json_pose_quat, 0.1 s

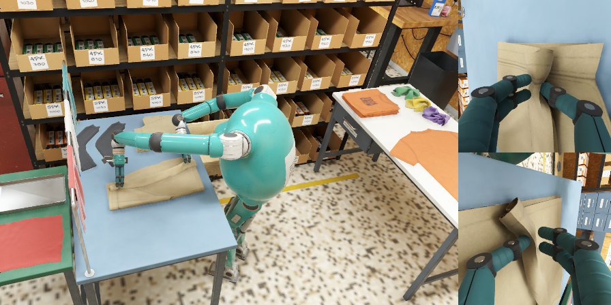R 319 74 847, -55 61 -57, -38 43 82, 10, tips 0 -15 144, 12 12 146, -12 13 145. L 539 380 843, -33 58 -75, 53 -54 -65, 10, tips 0 15 144, 12 -12 146, -12 -12 146. Base. Camera -352 1499 2279, 22 -73 -65, -92 -37 10
{"right": {"position": [0.319, 0.074, 0.847], "rotation": [0.167, 0.314, -0.829, -0.433], "gripper": 0.010, "thumb": [0.000, -0.015, 0.144], "index": [0.012, 0.012, 0.146], "middle": [-0.012, 0.013, 0.145]}, "left": {"position": [0.539, 0.380, 0.843], "rotation": [0.351, -0.876, -0.326, 0.056], "gripper": 0.010, "thumb": [0.000, 0.015, 0.144], "index": [0.012, -0.012, 0.146], "middle": [-0.012, -0.012, 0.146]}, "base": [0.000, 0.000, 0.000]}

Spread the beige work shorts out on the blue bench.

{"right": {"position": [0.321, 0.073, 0.850], "rotation": [0.166, 0.313, -0.829, -0.433], "gripper": 0.029, "thumb": [0.000, -0.024, 0.146], "index": [0.012, 0.023, 0.147], "middle": [-0.012, 0.022, 0.147]}, "left": {"position": [0.539, 0.379, 0.843], "rotation": [0.351, -0.876, -0.325, 0.057], "gripper": 0.031, "thumb": [0.000, 0.024, 0.146], "index": [0.012, -0.023, 0.147], "middle": [-0.012, -0.023, 0.146]}}
